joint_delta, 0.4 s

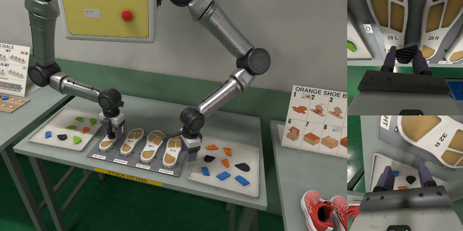R joints -5 55 -114 109 -28 -61 8, -138 -296 75, 0 0 -100, 93 36 0, 57. L joints 9 21 -112 109 0 -86 87, -29 39 83, 0 0 -100, -39 -92 0, 41. Torso joints 629. Base. Camera -895 -210 767, 83 -2 -55, 1 -100 5

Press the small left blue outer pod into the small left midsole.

R442550545439426587739500 L417330521338486477550490 B500500500
